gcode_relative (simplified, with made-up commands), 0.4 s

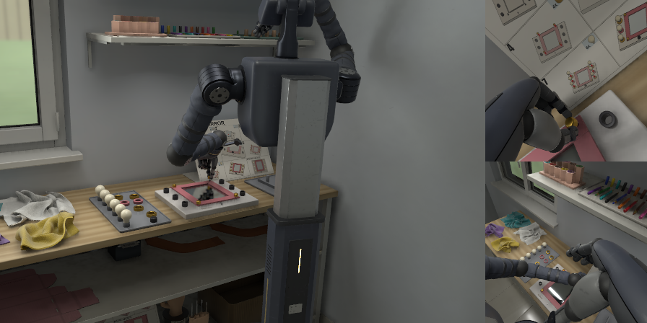R 288 -29 1459, -33 38 -87, 76 65 0, 96, tips 15 -12 123, 21 106 124, 4 106 125, -13 107 122, -28 104 102. L 581 106 825, 0 0 -100, -98 -18 0, 6, tips 15 -32 124, 16 -60 125, 7 -45 62, -10 -42 56, -22 -42 50. Base. Camera -1414 618 1503, 91 -30 -28, -30 -95 5

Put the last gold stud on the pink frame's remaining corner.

T2 G91 G1 X1.2 Y1.0 Z-8.4 A0.0 B0.0 C0.0 S0.0
